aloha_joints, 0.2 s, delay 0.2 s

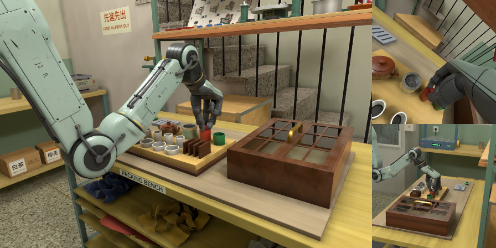R joints 20 11 119 6 -93 -8, 584 -137 98, 0 0 -100, 99 -16 0, 7, tips 18 40 149, 32 67 150, 8 64 149, -13 51 67. Torso joints 615. Base. Camera -151 -499 351, 82 49 -29, 50 -87 -5
[0.345, 0.196, 2.070, 0.109, -1.625, -0.142, 0.06, 0.018, 0.040, 0.149, 0.032, 0.067, 0.150, 0.008, 0.064, 0.149, -0.013, 0.051, 0.067, 0.615, 0.000, 0.000, 0.000]

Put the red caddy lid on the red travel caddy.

[0.344, 0.204, 2.078, 0.109, -1.642, -0.140, 0.31, 0.019, 0.029, 0.149, 0.031, 0.083, 0.150, 0.008, 0.083, 0.149, -0.013, 0.049, 0.077, 0.615, 0.000, 0.000, 0.000]
